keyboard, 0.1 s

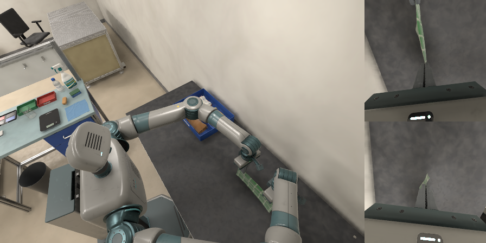R 301 1002 286, 1 100 0, -85 0 -52, 2. L 205 1000 445, 1 100 1, -86 1 -52, 2. Base. Camera 1150, -10 77 63, 99 13 0

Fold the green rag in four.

R> a13 w5 x2 L> a14 w6
